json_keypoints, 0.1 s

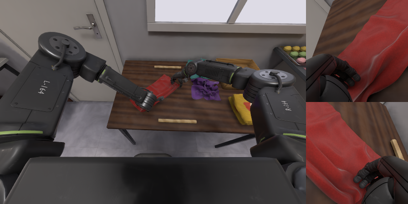R 611 -166 784, -9 -11 -99, 66 74 -14, 50, tips 12 8 105, 18 71 105, 4 70 106, -10 71 102, -23 73 92. L 430 47 784, -9 -10 -99, -86 -50 13, 50, tips 13 -8 104, 17 -71 105, 3 -71 105, -10 -71 102, -23 -72 92. Base. Head 0 58. Camera 124 -1 1335, 53 0 -85, 0 -100 0
{"right": {"points": [622.5, -153.6, 902.9, 588.2, -192.2, 789.0, 634.7, -140.6, 779.2], "thumb": [12.2, 7.9, 104.8], "index": [17.9, 70.9, 105.1], "middle": [3.5, 70.3, 105.6], "ring": [-10.2, 71.2, 102.0], "little": [-23.3, 72.6, 91.9]}, "left": {"points": [440.6, 58.2, 903.4, 399.7, 29.2, 788.8, 459.9, 64.1, 780.0], "thumb": [12.7, -7.8, 104.4], "index": [17.3, -70.7, 105.3], "middle": [3.1, -70.7, 105.4], "ring": [-10.3, -70.7, 102.4], "little": [-23.3, -72.2, 91.7]}, "base": [0.0, 0.0, 0.000], "head": [0.002, 1.011]}

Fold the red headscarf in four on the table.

{"right": {"points": [620.6, -155.4, 902.3, 583.1, -197.1, 790.5, 629.5, -145.5, 777.9], "thumb": [12.8, 8.3, 104.4], "index": [18.0, 70.9, 105.1], "middle": [3.7, 69.9, 105.3], "ring": [-10.2, 71.4, 102.0], "little": [-23.0, 72.3, 92.2]}, "left": {"points": [438.4, 57.3, 902.1, 394.5, 24.4, 789.8, 454.2, 59.0, 778.1], "thumb": [12.8, -7.9, 104.5], "index": [17.5, -69.9, 105.4], "middle": [3.0, -70.9, 105.5], "ring": [-11.0, -71.1, 102.9], "little": [-23.3, -72.3, 91.7]}, "base": [0.0, 0.2, 0.000], "head": [0.003, 1.010]}
